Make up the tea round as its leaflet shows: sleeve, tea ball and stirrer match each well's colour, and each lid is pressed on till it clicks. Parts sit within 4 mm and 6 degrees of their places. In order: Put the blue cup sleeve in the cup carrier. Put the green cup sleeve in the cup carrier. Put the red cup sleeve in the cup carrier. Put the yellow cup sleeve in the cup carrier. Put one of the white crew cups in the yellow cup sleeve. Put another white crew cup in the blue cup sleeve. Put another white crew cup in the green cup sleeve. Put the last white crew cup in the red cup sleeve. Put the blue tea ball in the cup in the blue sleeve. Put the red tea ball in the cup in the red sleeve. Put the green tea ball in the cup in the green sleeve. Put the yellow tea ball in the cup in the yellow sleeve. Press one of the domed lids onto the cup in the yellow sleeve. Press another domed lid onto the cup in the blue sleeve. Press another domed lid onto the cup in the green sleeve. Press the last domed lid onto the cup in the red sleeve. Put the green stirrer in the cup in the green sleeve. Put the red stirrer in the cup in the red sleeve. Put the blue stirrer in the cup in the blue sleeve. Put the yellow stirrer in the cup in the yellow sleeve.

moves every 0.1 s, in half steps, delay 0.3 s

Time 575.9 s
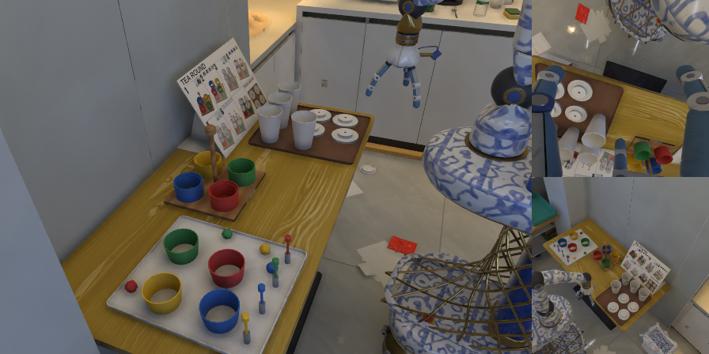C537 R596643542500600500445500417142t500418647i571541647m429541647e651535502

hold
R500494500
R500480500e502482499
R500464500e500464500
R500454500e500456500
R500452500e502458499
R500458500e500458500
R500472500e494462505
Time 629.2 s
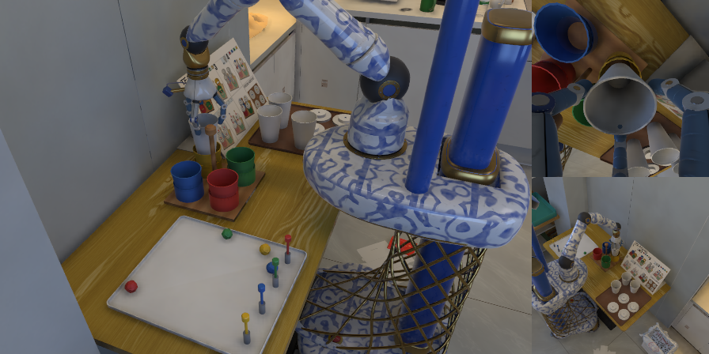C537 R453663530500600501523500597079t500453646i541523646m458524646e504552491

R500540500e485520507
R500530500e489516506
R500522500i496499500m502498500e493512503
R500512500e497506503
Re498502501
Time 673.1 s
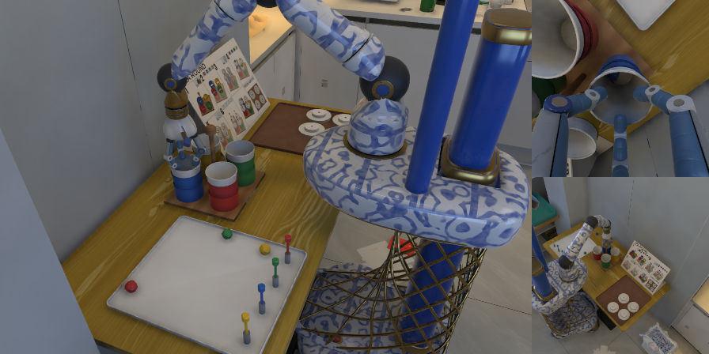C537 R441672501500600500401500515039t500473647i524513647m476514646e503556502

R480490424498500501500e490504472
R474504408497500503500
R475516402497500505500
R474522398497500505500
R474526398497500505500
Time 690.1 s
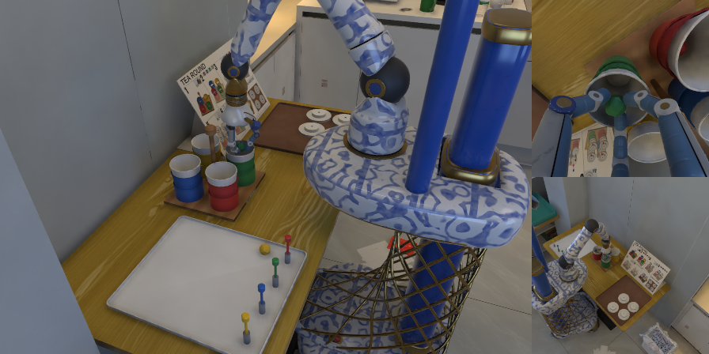C537 R479674519499600500401499489025t500476647i511507646m479512647e522542514

Rt500498500i502501500m499501500
Rt500497500i502501500m498501500
Rt500497500i503502500m497501500
Rt500496499i509505500m496502499
Rt500499499i510506500m498501499
hold
Ri505503501m501500500
R500490500
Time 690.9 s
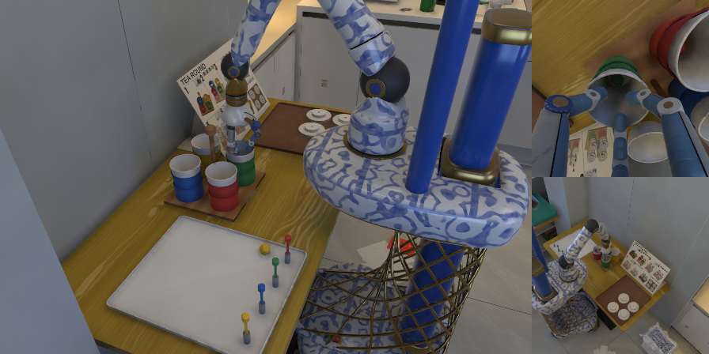C537 R479674519499600500401499489035t500472647i517510646m476514647e522542514

R500474500
R502462490
R507458474
R511464453
R516478431
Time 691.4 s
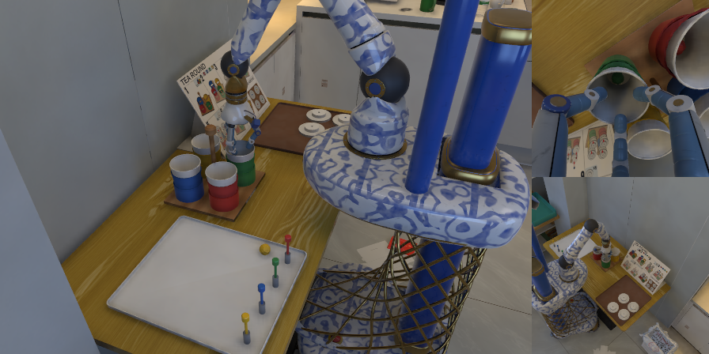C537 R479670518499600500401499489039t500472646i524514647m476514646e525539513

R521492414
R523502404
R523508402
R523514402
R522518400
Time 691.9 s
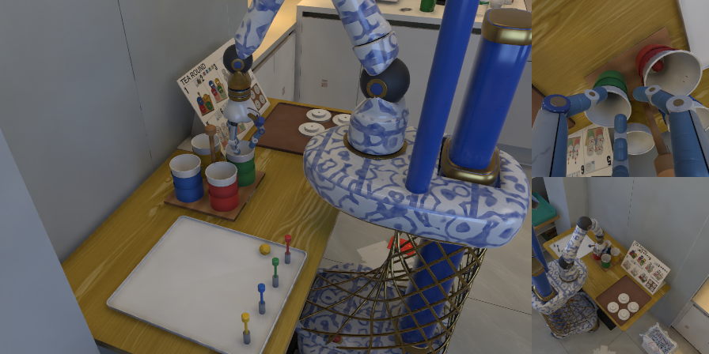C537 R483664501499600500401499489039t500472646i524514647m476514646e529533501

R522520400
R523522402
R525526403
R523532404
R522538406
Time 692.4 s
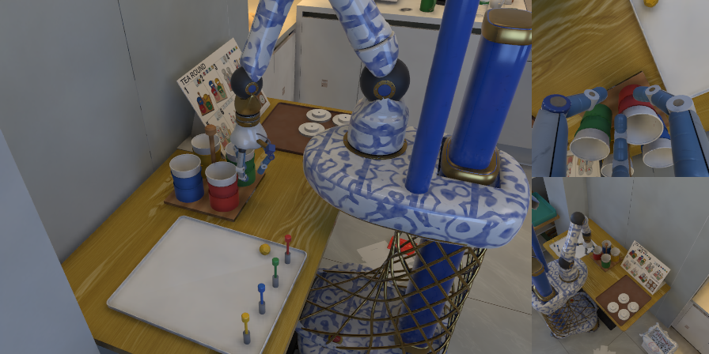C537 R490669475500600501401500489039t500472646i524514647m476514646e525534486

R519544415
R518550429498500501500
R513552446
R508552462
R505546478
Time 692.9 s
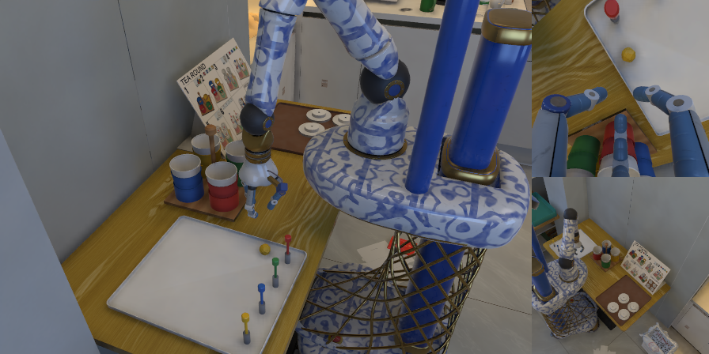C537 R496679451500600501401500489039t500472646i524514647m476514646e518541466

R503538487
R502526496
R502512499
hold
hold
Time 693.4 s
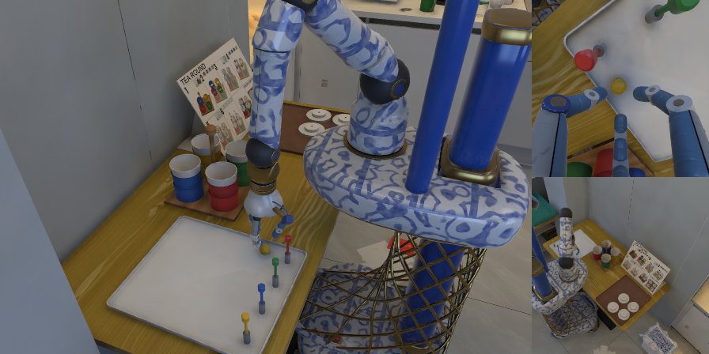C537 R498691443500600501401500489039t500472646i524514647m476514646e512550455

R501512502
R503526503
R503534503
R501536502
R498532501
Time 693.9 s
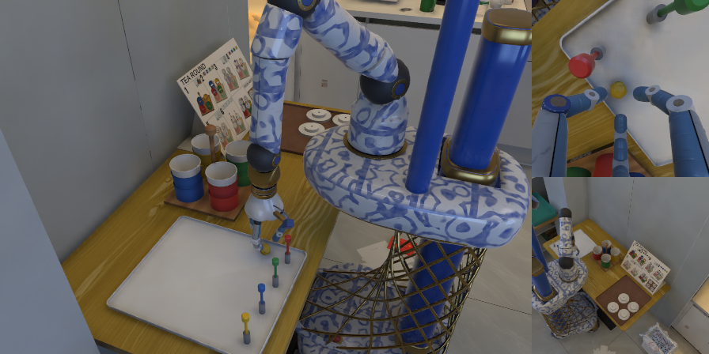C537 R498694443500600500401500489039t500472646i524514647m476514646e511552453

R500524500
R500512500
hold
hold
Rt500502500i497498500m502498500
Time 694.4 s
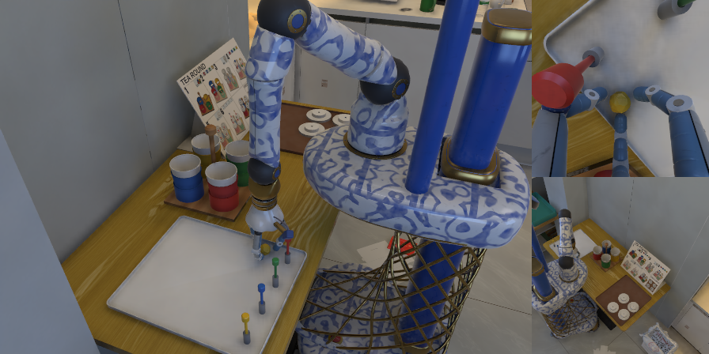C537 R498702443500600500401500489039t500472646i524514647m476514646e507559449

Rt500508500i492496500m507496500
Rt500511500i489494500m510494500
Rt500510500i495497500m509495500
Rt500499500m501499499
Rt500502498i494496496m505497497
R500498500t500504497i492496495m506496496
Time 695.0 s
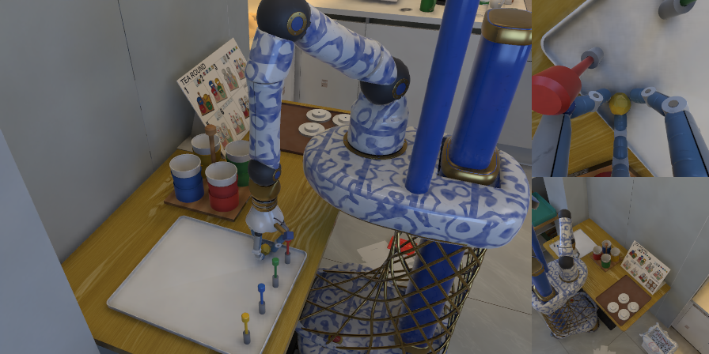C537 R498702443499600500401500489025t500480647i517510648m482511647e508559449

R500482500i493497497m506497497
R500462500i495498498
R501444502
R503430500
R500414500
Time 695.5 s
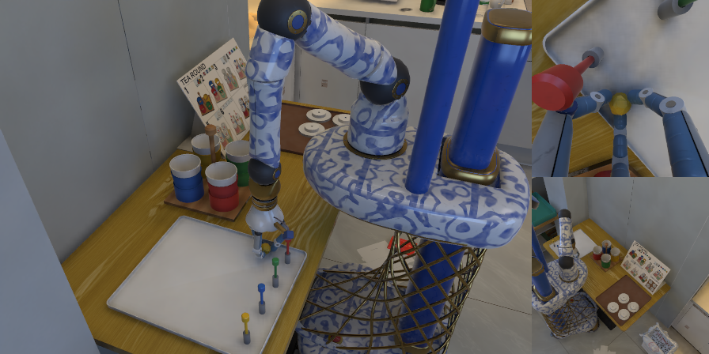C537 R498700443499600500401499489024t500480646i517509646m482510647e509555451

R500404503
R497398515e556432583
R495400532e562440586
R490412557
R487428577
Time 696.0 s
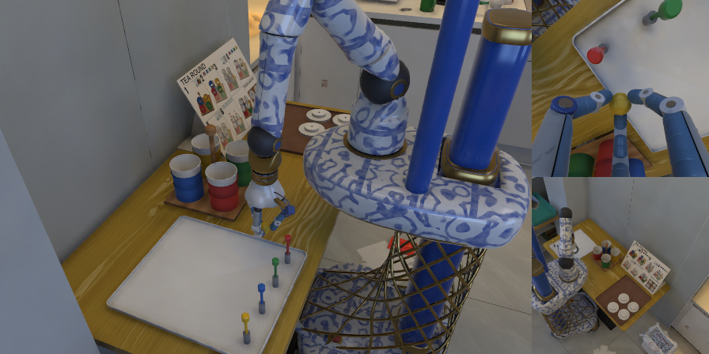C537 R498678444499600500401499489024t500480646i517510646m482510646e522537467

R483448593
R482462605500502497500
R481468608500510497500
R480468606502516499500
R476468604503522500500
